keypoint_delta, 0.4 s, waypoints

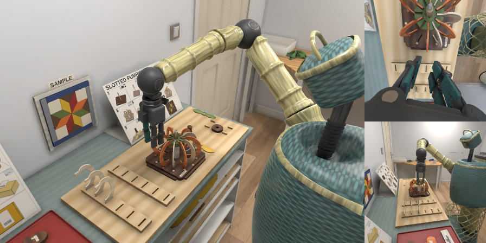R -92 601 808, 1 100 1, 64 0 -77, 28. Camera 803, 1 54 84, 100 -2 0

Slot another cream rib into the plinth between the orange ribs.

R384514397490500492504501507
